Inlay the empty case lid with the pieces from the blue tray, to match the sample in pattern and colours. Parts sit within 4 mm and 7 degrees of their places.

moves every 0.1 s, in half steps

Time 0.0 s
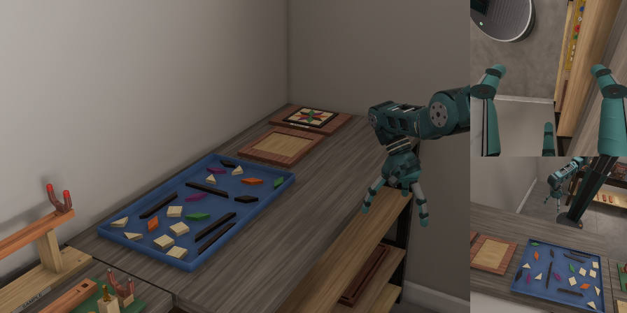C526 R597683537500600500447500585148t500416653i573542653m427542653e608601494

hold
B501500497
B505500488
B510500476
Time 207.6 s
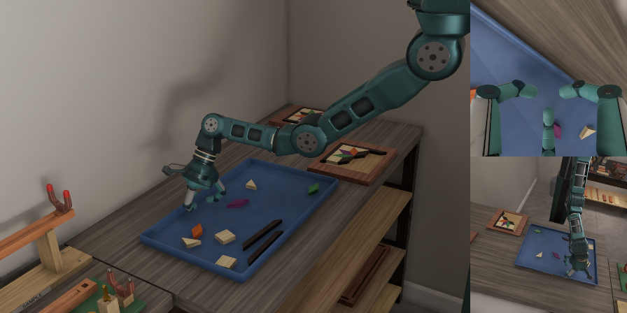C526 R465691564487596526549483585038t500472637i524514636m477513636e541630538

R494508398464524489500
R497506416470520490500
R500504432476516490500
R503502451483510492500
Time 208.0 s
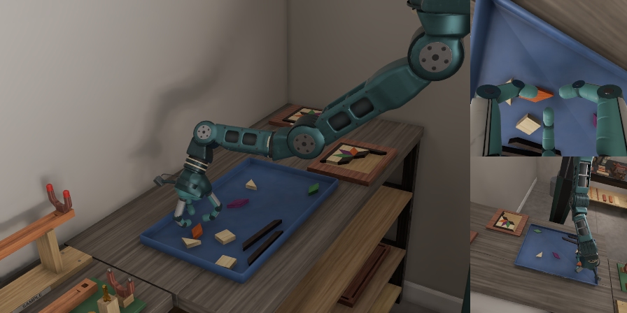C526 R464693546497600507561497579038t500472637i524514636m477513636e538629534

R503502468488506495500
R501502483
R500500494498502499500
hold
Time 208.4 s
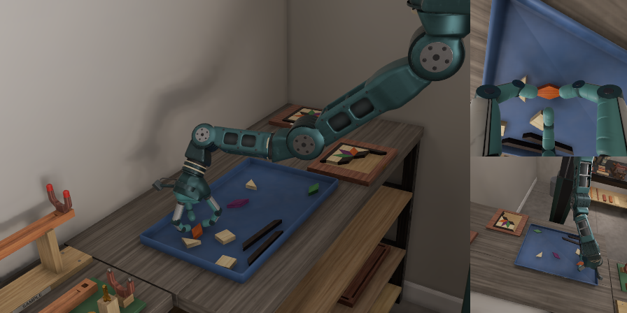C526 R464693540500600500564500577038t500472637i524514636m477513636e538629532

hold
hold
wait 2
R502514501
R503524503
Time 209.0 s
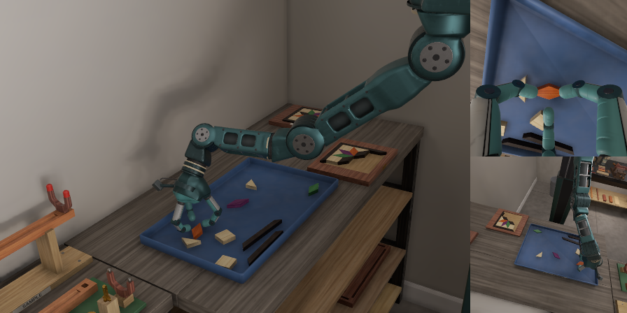C526 R465694540500600500564500577038t500472637i524514636m477513636e538629533

R502524501
R501516502
R500512500
hold
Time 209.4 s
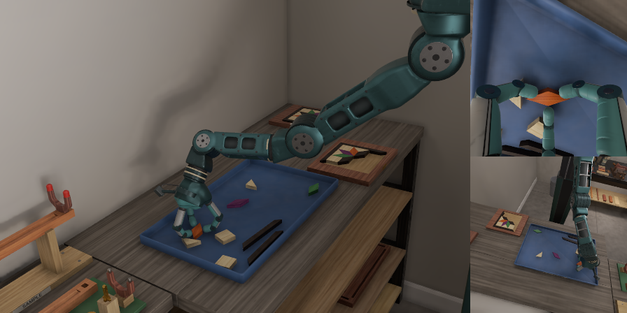C526 R465698540500600500564500577038t500472637i524514636m477513636e537628533

hold
R500500500
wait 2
Rt500506500i496498500m504498500
hold
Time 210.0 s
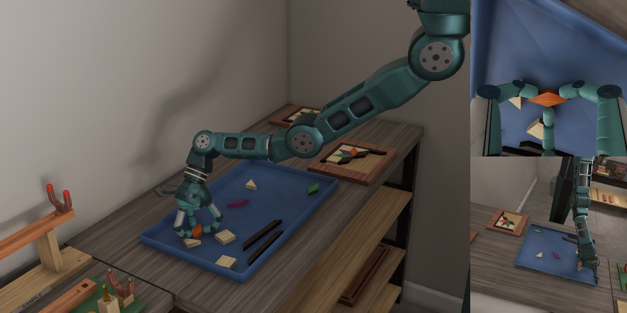C526 R465698540500600500564500577037t500473637i523513636m477513636e537628533

Ri496498500m504498500
Rt500503500i496498500m504498500
Rt500499499i498499499m502499499
Rt500500498
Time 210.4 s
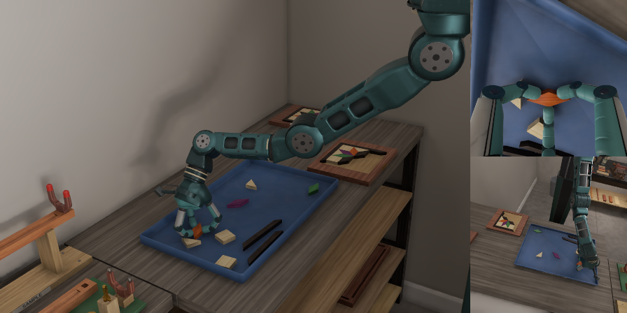C526 R465698540500600500564500577030t500477637i520512637m480512637e537628533

hold
hold
R502486499
R501472504502500501500
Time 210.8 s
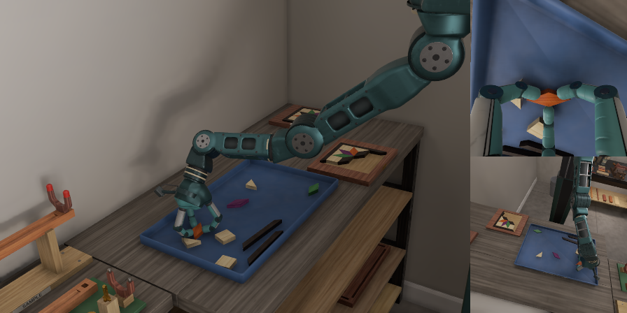C526 R465698540500600500564500577031t500477636i521512636m480512636e538629533

R497464519508496506500
R494462539513490511500
R492472567523484514500
R490482592532478518500
